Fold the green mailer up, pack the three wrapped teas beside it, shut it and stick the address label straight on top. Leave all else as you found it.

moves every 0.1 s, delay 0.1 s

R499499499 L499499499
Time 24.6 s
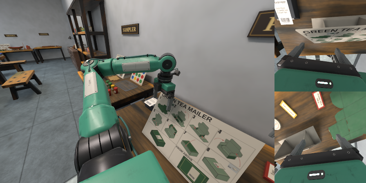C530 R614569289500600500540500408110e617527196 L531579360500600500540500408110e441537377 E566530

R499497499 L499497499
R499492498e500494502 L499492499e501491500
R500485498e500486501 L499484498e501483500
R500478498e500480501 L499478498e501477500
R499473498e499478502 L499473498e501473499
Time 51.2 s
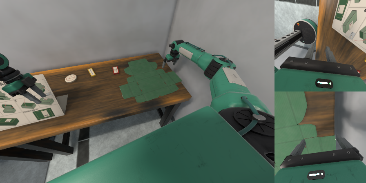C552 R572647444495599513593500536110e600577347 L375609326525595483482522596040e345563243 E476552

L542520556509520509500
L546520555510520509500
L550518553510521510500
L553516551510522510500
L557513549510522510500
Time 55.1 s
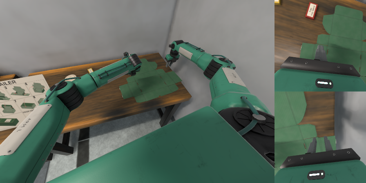C552 R572648444495599513593500536018e599577346 L483634400481585549593500536000e427578307 E476552

R500501498 L475530509
R499501498 L482522506e502508498
L490511503
L496502500
hold
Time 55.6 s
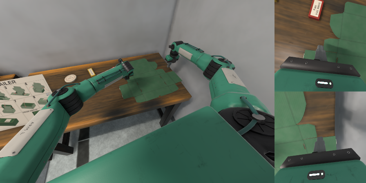C552 R572649443495599513593500536000e599578346 L472648405481585549594500535000e425584305 E476552

hold
hold
hold
R498498498
hold
R498498498
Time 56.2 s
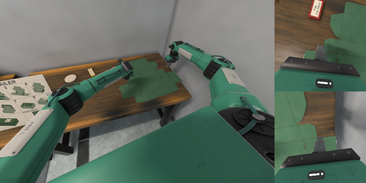C552 R571649443495599513593500536000e599578346 L472648405481585549594500535000e425584305 E476552

hold
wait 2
R500509500 L501510499
R500520501 L502521500
R500527501 L502528500
R501526501500500499500 L502526500
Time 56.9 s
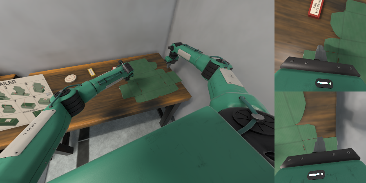C552 R571653444495599513593500536000e597580347 L472652405481585549594500535000e427586305 E476552

R500520500 L501521499
R500513499 L500515498
R500510498 L499511498
R500510498 L499510498
R499506498 L499506498
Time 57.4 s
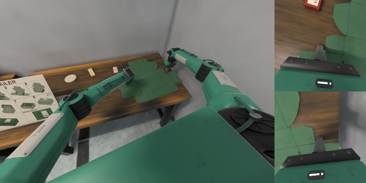C552 R572664444495599512593500536000e591584348 L473663405481585549594500535000e432591303 E476552

hold
hold
R498503495 L503503497
R496501490 L506502494
R494501483e515498494 L505501488498501499500e495500500
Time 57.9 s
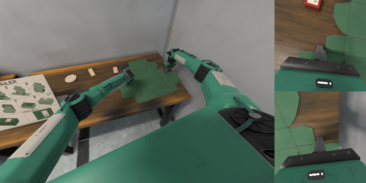C552 R572664445495599513593500536000e591585349 L473663406481584550594500535000e433592303 E476552

R493501476 L502501480497501498500e485501498
R492501467498501500500 L495502471495501497500e474503497
R490501460 L490502465493501497500
R489501457497501500500 L487502463491501497500
R488501458 L486501465491501497500
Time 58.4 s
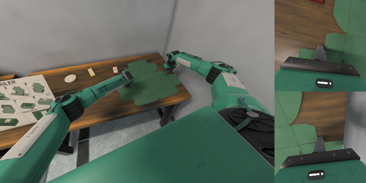C552 R568664433496599514594499535000e604583341 L472663396484587547594500534000e422592301 E476552

R488501461497501500500 L486501468492501498500
R489501463 L487501469493501498500
R488501464497502500500 L487501470493502498500
R488501465 L486501471492501498500
R487501466 L486501472492501498500
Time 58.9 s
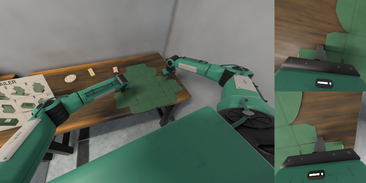C552 R563664415497599511595499533000e615581334 L466664380489593536595500531000e406594296 E476552

R487501467498501500500 L485501473493501498500e480499491
R486501468498501500500 L485501475493501498500
R485501470498501500500 L484501476493501498500
R486501472498502500500 L485501477492501498500
R486501473 L484501478492501498500
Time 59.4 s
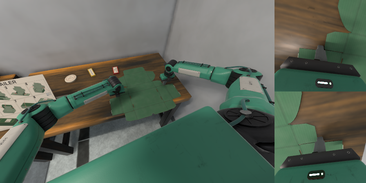C552 R557664400498599510595499531000e620579330 L459664368493597525596499530000e395595291 E476552

R485501473498501500500 L484501480493502498500
R484501474 L484501481494502498500
R484501476498501501500e498500502 L483501482493501499500
R485501478498501501500 L484501484493501499500
R487501482498501500500 L486501487494501499500
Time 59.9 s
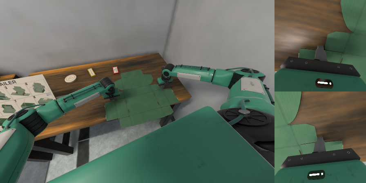C552 R550664388498600508596499528000e622579329 L451665358497599513596500527000e387595286 E476552

R489501486498501500500 L489501490496501499500e494497498
R492501491 L493501494
hold
hold
hold
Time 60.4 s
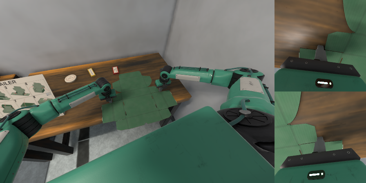C552 R546664383499600507596499527000e621579330 L447665354498600507597500526000e383594284 E476552

R498483501 L498482500
R499467502 L497467501
R500470503 L498469502
R501488500
hold
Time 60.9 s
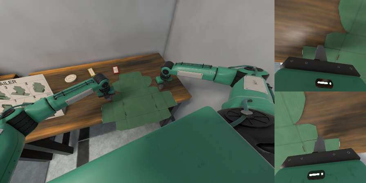C552 R547655383498600507596500527000e623576329 L446656355498600507597500526000e382590285 E476552

hold
hold
hold
B496502500
B486509499
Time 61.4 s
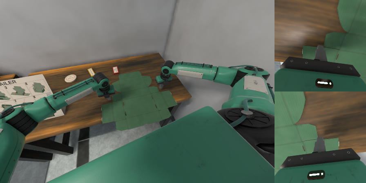C552 R547655384498600506596500527000e623576329 L446655355498600507597500526000e382590285 E476552

B472517498
B463523497
B462523497
B469519498
B482511499
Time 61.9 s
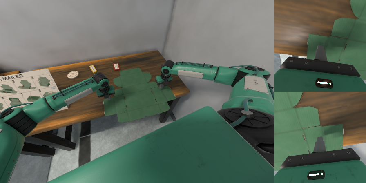C552 R547654384498600507596500527000e623576330 L446655355498600507597500526000e382590285 E476552

hold
hold
L500500500
hold
hold
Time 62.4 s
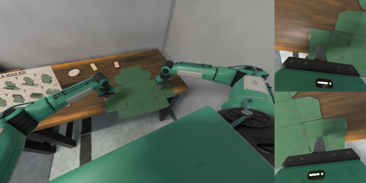C552 R546656383498600506596500527000e623576328 L446656355498600507597500526000e382590284 E476552

hold
hold
hold
hold
hold
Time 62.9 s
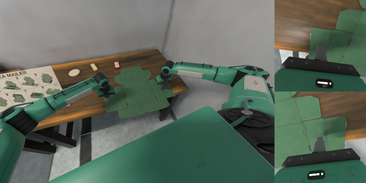C552 R547655384498600506596500527000e623576329 L446655355498600507597500526000e382590284 E476552

R479500495499493499540 L518498488504500498500
R458502492498486498540 L536498477507501497500
R447504490498483497540 L545499472508502497500
R448504490498483497540 L545498473508502496500
R448503490497482498540 L546497472509501496500e510512501
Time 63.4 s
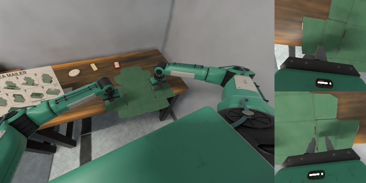C552 R533656381500600504591499542041e614582336 L458655348501599515597495525000e383594283 E476552

R452504491497483498540e459512522 L546498472509501496500e512512502
R469509494499490499529 L546498472508501496500
R488514497 L546498472508501496500
R500519498500500500500 L546498472509502496500
R501519499 L546498472509502496500
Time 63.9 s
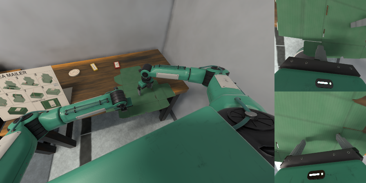C552 R515661378502600501580498560110e599588343 L482654334509595529596485521000e391601284 E476552

R500512499 L545499472508501496500e526516504
L542505474508501497500e528516503
R500511499501500498500 L535520480509501499500e527520499
L527533486509501501500e524523494
L514536496507500501500e516519493
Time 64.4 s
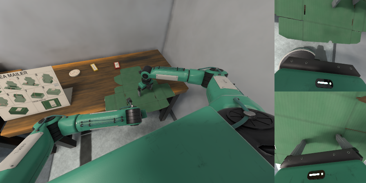C552 R514664379501600500579500561109e598589344 L504657322514589544596477516000e404611286 E476552

L504530506505500501500
L499527511505500501500
L499525513505500501500
L500520519
L500511523e505496505
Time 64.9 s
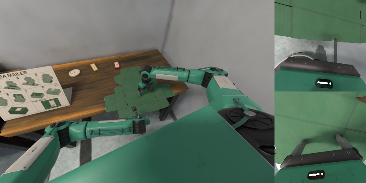C552 R514663379501600500579500561109e598589344 L508673324512584553597477513000e409618283 E476552

L500492516e502490509
L499476505e498488509
L499467500e496488509
L497466503e495487509
L496467509e495485510
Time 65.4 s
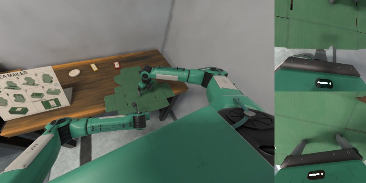C552 R514663379501600500579500561109e598589344 L508668330512584553597477513000e409614286 E476552

L494468514e495484510
L491472519e493483509
L489476522e492484508
L490482527e495485508
L492488531e499488508
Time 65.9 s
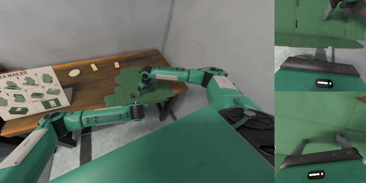C552 R514663379501600500580500560109e598589344 L505654337513584553597477513000e407606291 E476552

R501511499 L493496534500500500500e501491506
L493504534499500500500e502494505
L493511533497500499500e503496504
L493514529495500498500e504498503
L495510519496500498500
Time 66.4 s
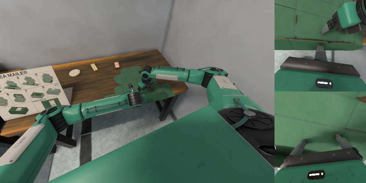C552 R514663380501600500580500560109e598589344 L502653353513585551597477513000e407602294 E476552

L496501506498500499500
L488489490496499500500
L479476475493498501500
L474469464491498501500e472486495
L474471461491499501500e472486494
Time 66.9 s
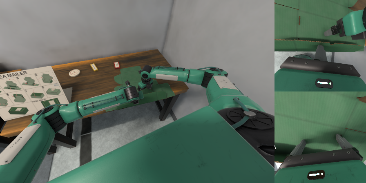C552 R514663379500600500580500560109e598589344 L497651351514589543596477516000e403600293 E476552

L473485458491499502500e473492490
L473500454490499503500e475500486
L473509452490498503500e476505482
L475512455491498503500e478507482
L484509470494499502500
